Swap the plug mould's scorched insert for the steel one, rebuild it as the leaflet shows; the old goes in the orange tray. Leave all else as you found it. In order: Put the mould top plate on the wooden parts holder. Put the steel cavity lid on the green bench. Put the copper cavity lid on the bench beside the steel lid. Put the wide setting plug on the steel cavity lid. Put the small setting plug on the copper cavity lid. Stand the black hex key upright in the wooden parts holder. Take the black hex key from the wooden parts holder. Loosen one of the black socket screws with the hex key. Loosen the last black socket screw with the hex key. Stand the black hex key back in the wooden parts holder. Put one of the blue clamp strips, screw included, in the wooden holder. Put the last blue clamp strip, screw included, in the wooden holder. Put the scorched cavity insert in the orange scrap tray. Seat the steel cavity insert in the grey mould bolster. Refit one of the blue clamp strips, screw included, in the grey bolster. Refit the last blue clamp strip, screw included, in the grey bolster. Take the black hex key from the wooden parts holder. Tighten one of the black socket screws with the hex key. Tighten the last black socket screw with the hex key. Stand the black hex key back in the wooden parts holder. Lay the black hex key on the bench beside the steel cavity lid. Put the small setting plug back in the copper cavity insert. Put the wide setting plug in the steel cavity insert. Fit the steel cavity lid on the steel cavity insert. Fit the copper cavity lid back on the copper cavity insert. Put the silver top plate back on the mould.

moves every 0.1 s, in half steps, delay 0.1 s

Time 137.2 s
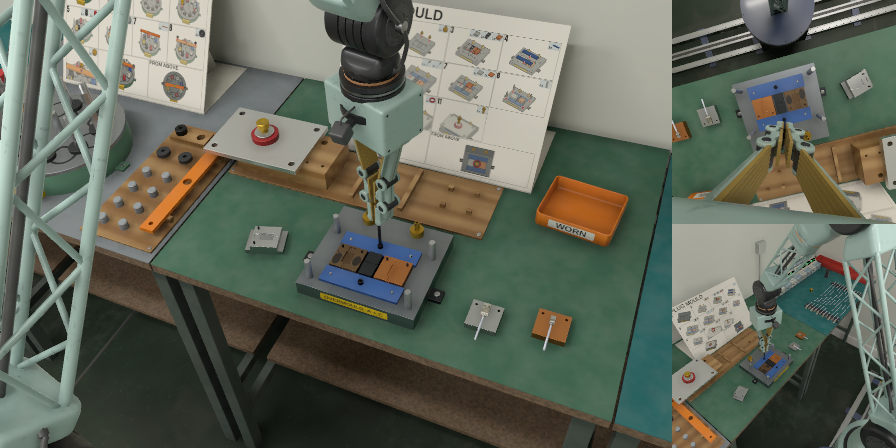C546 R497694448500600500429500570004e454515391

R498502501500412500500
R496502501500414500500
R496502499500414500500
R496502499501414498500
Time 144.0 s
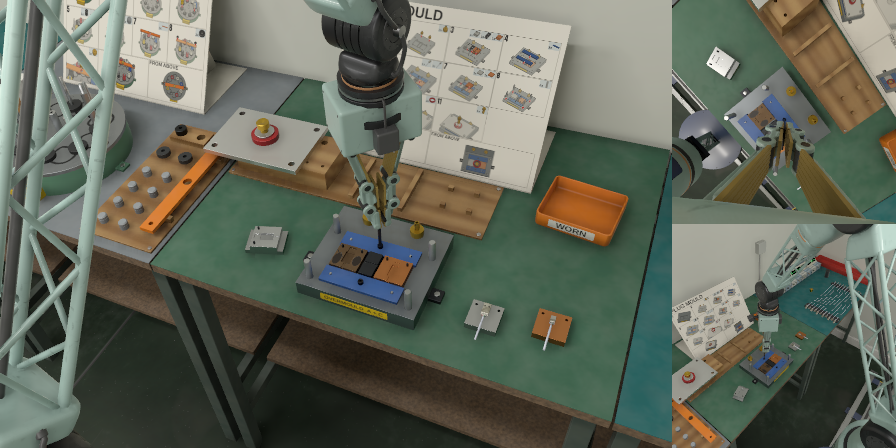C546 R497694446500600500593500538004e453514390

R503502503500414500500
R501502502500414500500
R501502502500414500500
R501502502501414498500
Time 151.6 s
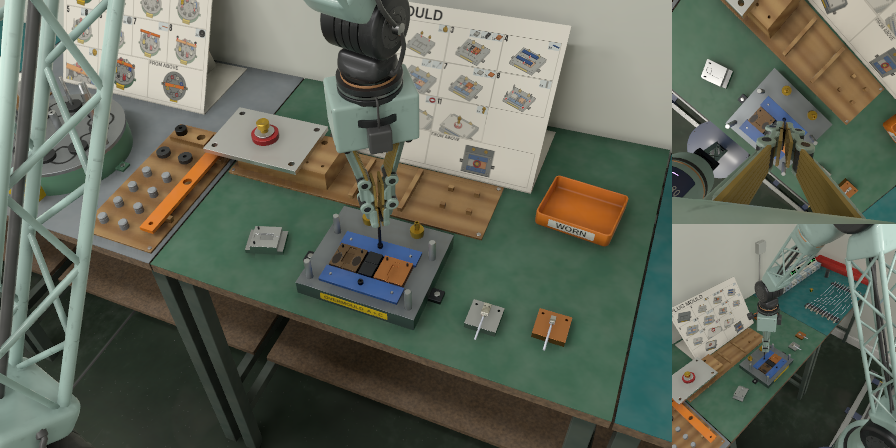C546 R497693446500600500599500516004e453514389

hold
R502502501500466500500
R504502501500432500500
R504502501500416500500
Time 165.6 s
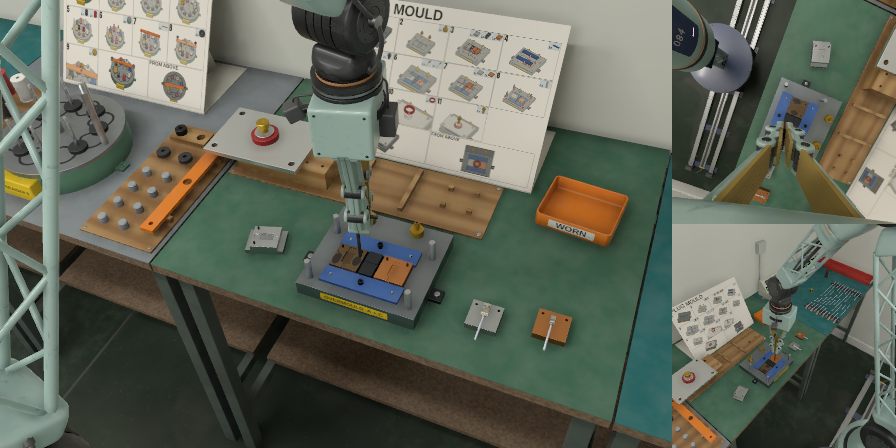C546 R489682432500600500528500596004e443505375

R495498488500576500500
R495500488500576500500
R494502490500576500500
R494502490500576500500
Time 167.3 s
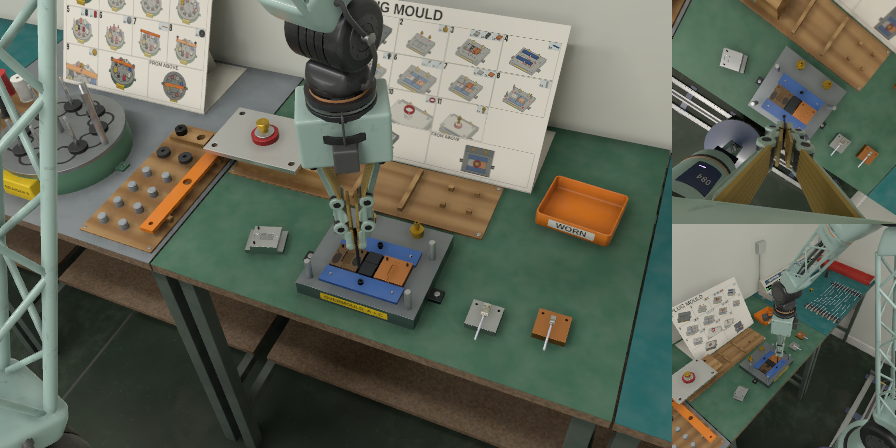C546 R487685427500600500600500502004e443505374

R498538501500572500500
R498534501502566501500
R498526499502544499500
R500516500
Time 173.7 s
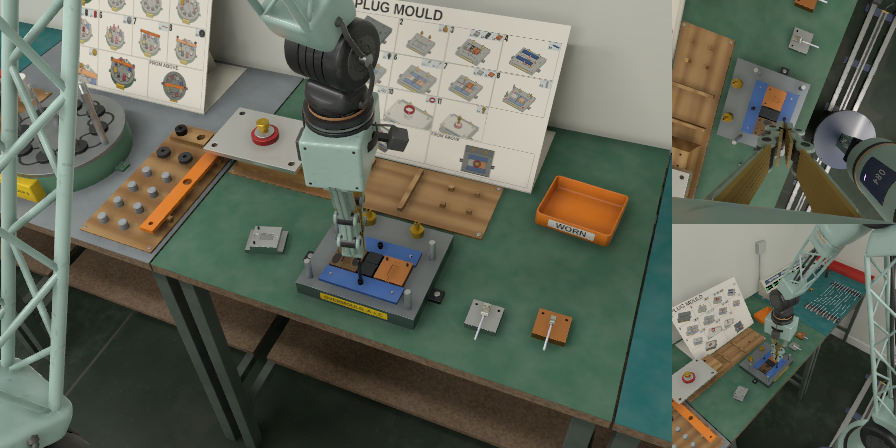C546 R486692429500600500468500405004e446508379

R503500503500586500500
R503500503500586500500
R503500503500586500500
R504500501500586500500
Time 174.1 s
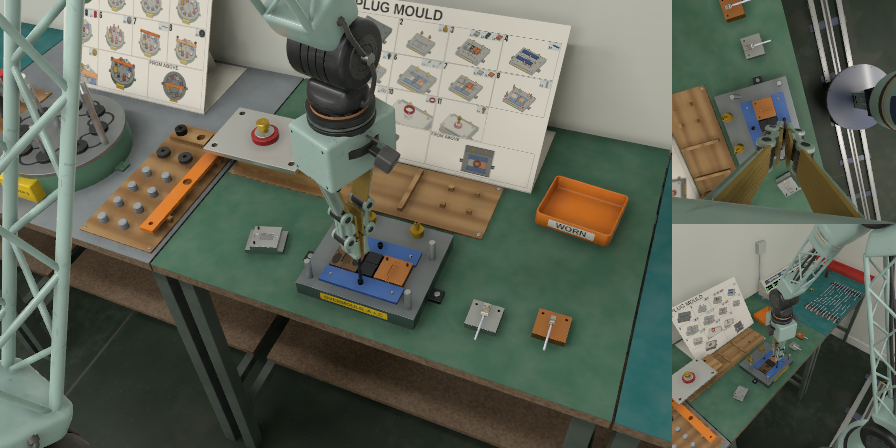C546 R487692429500600500419500442004e447508380

R504500501500586500500
R504500501500586500500
R502500501500586500500
R502500499500588500500
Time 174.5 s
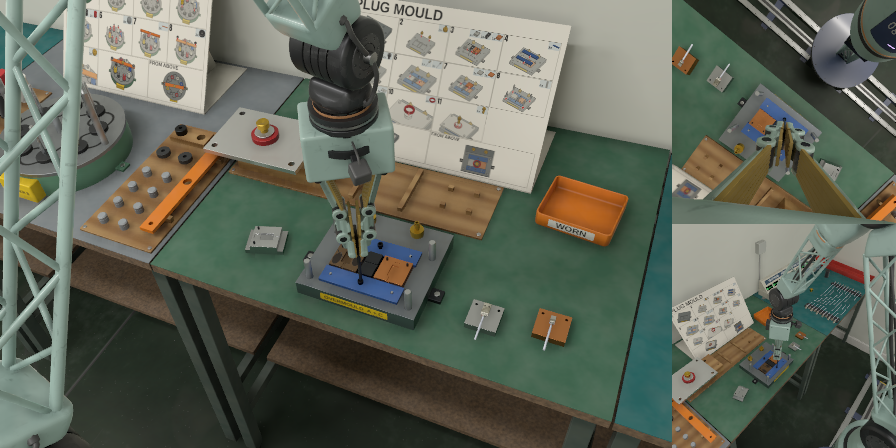C546 R487692429500600500400500500004e447508380

R502500499500586500500
R504500499500586500500
R502500499500586500500
R503500497500588500500
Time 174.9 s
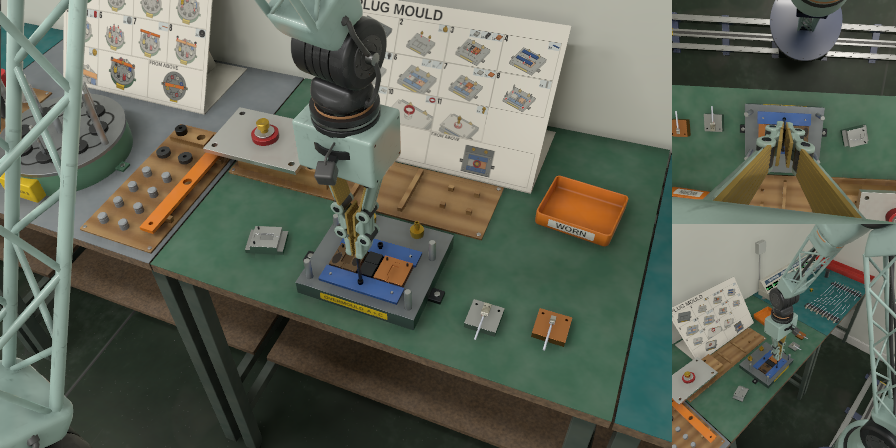C546 R488692429500600500419500558004e448508380

R501500496500588500500
R501500496500586500500
R501500496500586500500
R501500496500586500500
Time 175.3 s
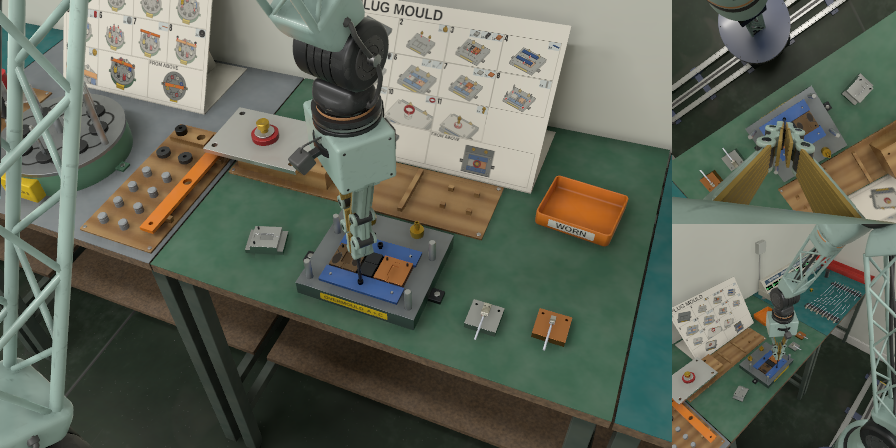C546 R488692429500600500468500595004e448508379

R499500498500586500500
R499500498500586500500
R499500498500586500500
R499500496500588500500
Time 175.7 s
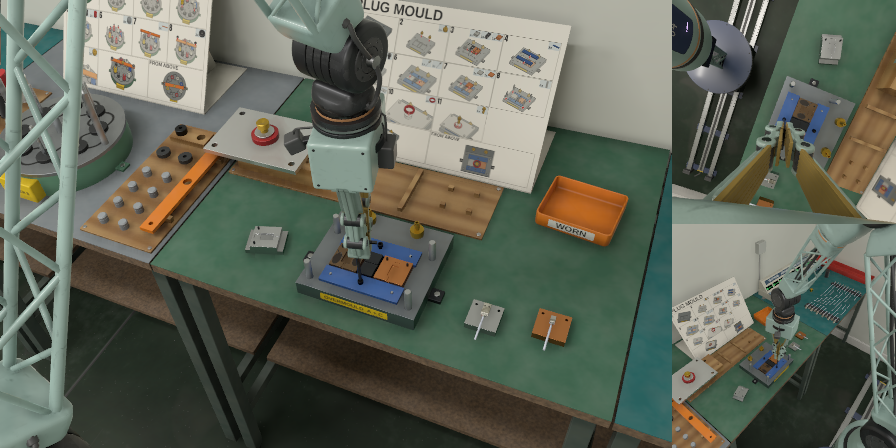C546 R488692428500600500529500596004e448508379

R497498497500588500500
R497500497500586500500
R497500497499584502500
R496502499499584502500
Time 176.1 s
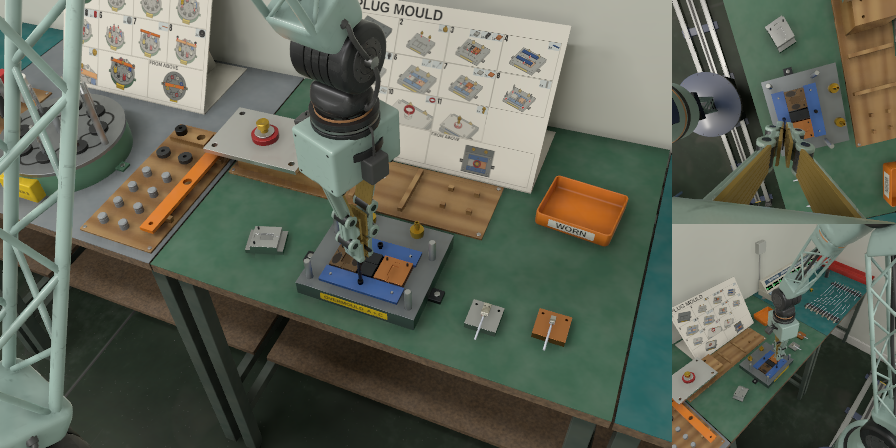C546 R488692427500600500580500560004e447508378

R496504499500576500500
R498508499500548500500
R500512500
R500508500500502500500
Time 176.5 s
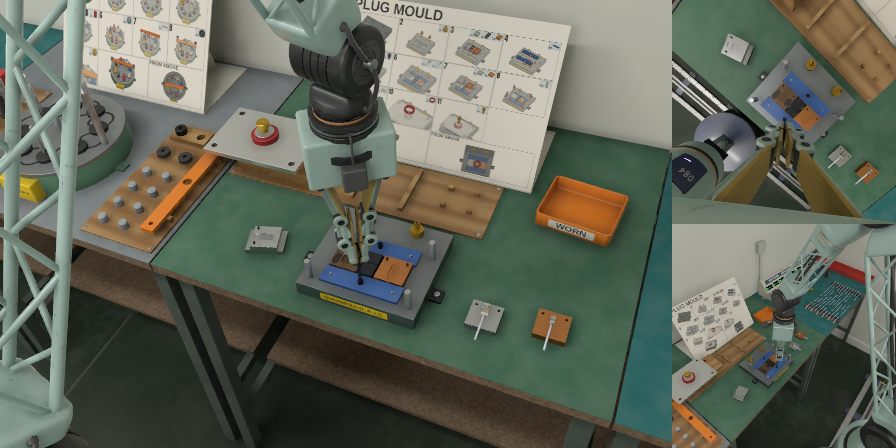C546 R487693427500600500599500514004e448508379

R500504500
hold
hold
R502502501499466502500
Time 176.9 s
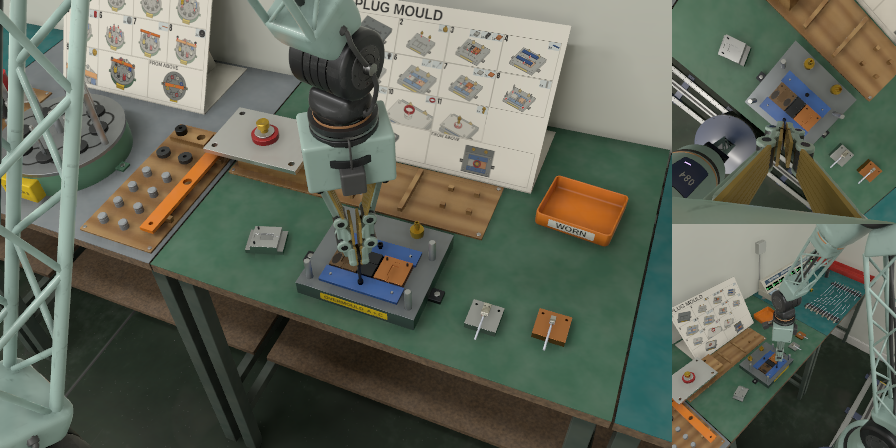C546 R487694427500600500599500513004e448508380

R502502501500432500500
R504502501500416500500
R502500501500416500500
R503500503500414500500
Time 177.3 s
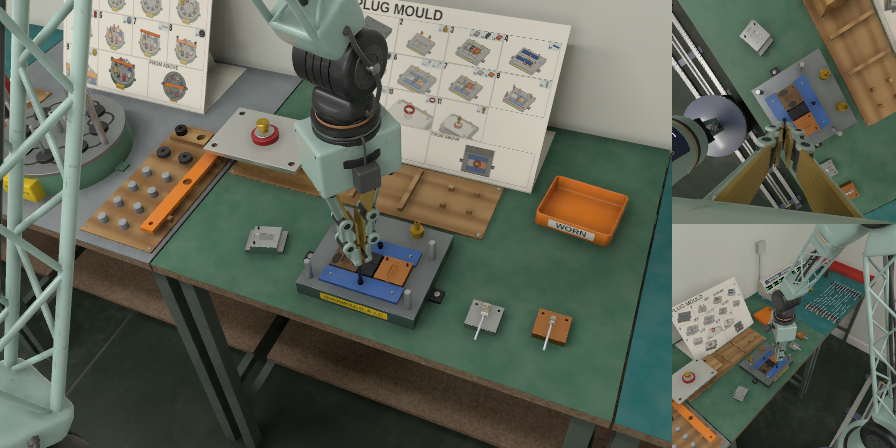C546 R488694427500600500587500549004e449509380

R501500502500416500500
R501500502500416500500
R501502502500416500500
R501502502500416500500
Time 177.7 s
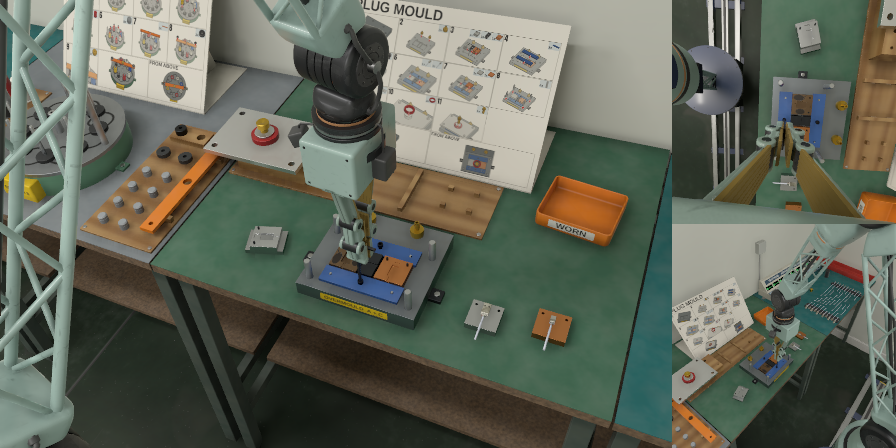C546 R488694428500600500544500590004e449509380

R501502502500416500500
R499502504500414500500
R499502504500416500500
R499500504501416498500
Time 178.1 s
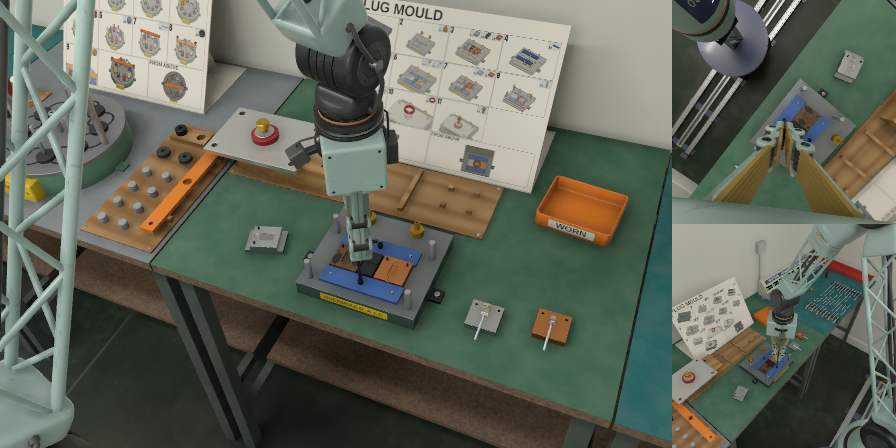C546 R489694428499600500484500599004e449509380

R499500502500416500500
R499502502500416500500
R498500501500414500500
R497500503501412498500
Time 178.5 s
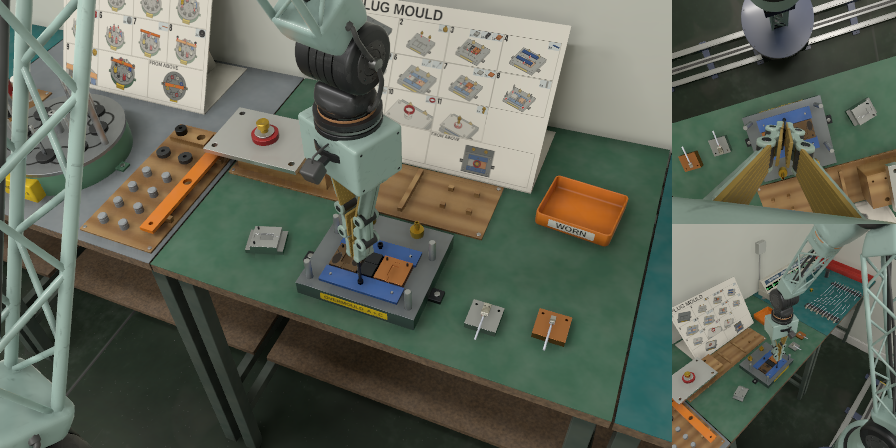C546 R488694429499600500431499572004e449509381

R498500501500412500500
R498502501500414500500
R498502501500416500500
R496502501501416498500
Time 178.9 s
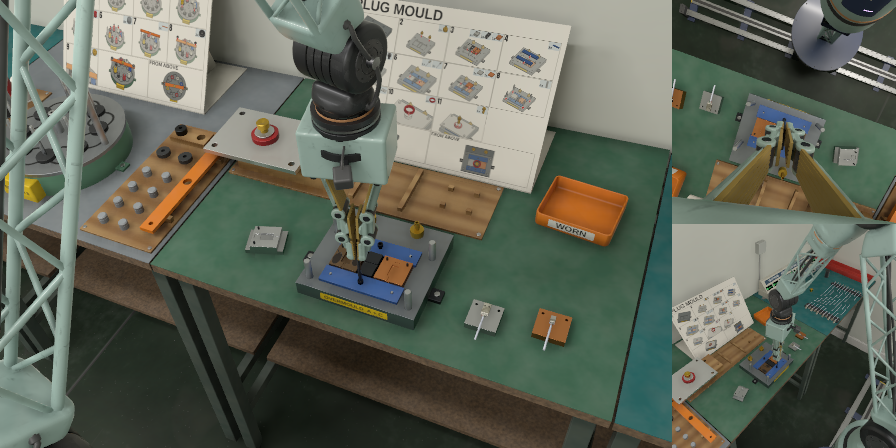C546 R488694429499600500402499518004e448509381

R498502499500416500500
R496500499502414501500
R499500498502416501500
R498502499500416500500
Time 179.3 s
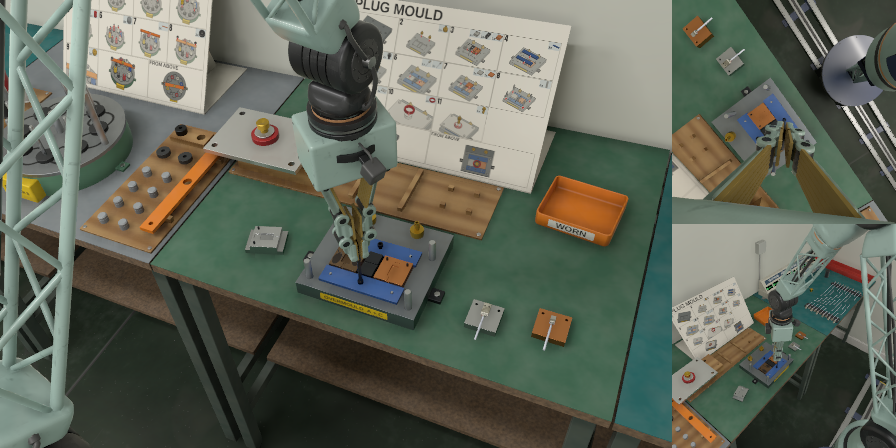C546 R487694429500600500409500458004e448509381

R499502498500416500500
R499502498500414500500
R499502498500416500500
R499502498500416500500
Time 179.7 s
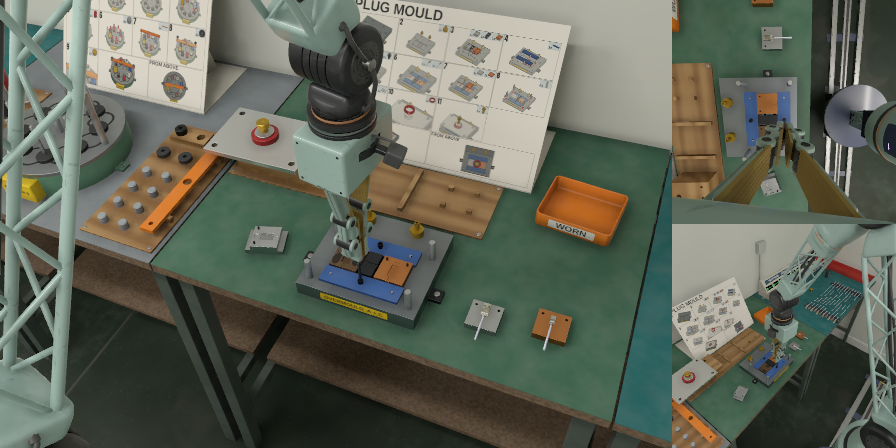C546 R486694429499600500449500414004e448509380

R499502498500416500500
R499502496502414501500
R501502496501414498500
R501502496500414500500
